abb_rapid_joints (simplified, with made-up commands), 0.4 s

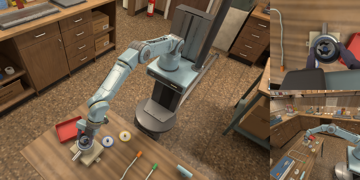R joints 3 68 9 51 -9 37 -26, 847 28 926, 50 13 -86, 25 -97 0, 53. Torso joints 581. Base. Camera 1064 380 1706, -58 -37 -72, -61 79 9
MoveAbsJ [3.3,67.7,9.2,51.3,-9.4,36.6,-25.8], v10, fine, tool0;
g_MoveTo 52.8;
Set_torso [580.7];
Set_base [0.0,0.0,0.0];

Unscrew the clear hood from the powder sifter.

MoveAbsJ [13.9,74.2,32.2,42.1,-22.7,56.5,-68.9], v300, fine, tool0;
g_MoveTo 43.0;
Set_base [0.1,0.0,0.0];
